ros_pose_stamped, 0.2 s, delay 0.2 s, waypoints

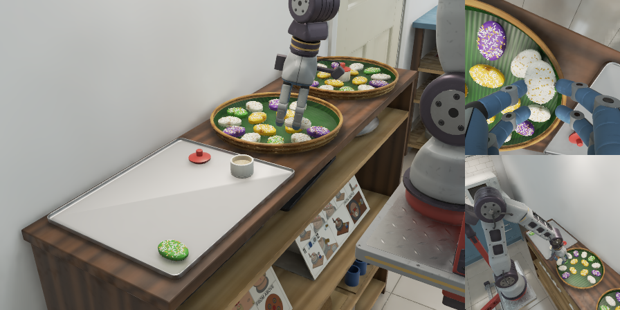R 636 -32 78, 16 7 -99, -38 93 0, 32, tips 18 -24 146, 18 24 147, -18 24 146, -18 -24 146. Camera 139 914 544, 50 -73 -46, -83 -56 -3
pose: {position: {x: 0.6364, y: -0.0322, z: 0.0784}, orientation: {x: -0.192, y: 0.978, z: 0.018, w: 0.083}}
gripper: {position: 0.0318}
thumb: {thumb_x: 0.0184, thumb_y: -0.0240, thumb_z: 0.1465}
index: {index_x: 0.0184, index_y: 0.0238, index_z: 0.1466}
middle: {middle_x: -0.0184, middle_y: 0.0238, middle_z: 0.1461}
ring: {ring_x: -0.0184, ring_y: -0.0236, ring_z: 0.1461}

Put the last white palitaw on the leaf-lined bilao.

pose: {position: {x: 0.6373, y: -0.1372, z: 0.0714}, orientation: {x: -0.218, y: 0.972, z: 0.016, w: 0.082}}
gripper: {position: 0.0290}
thumb: {thumb_x: 0.0184, thumb_y: -0.0243, thumb_z: 0.1466}
index: {index_x: 0.0184, index_y: 0.0225, index_z: 0.1461}
middle: {middle_x: -0.0184, middle_y: 0.0240, middle_z: 0.1462}
ring: {ring_x: -0.0184, ring_y: -0.0238, ring_z: 0.1462}
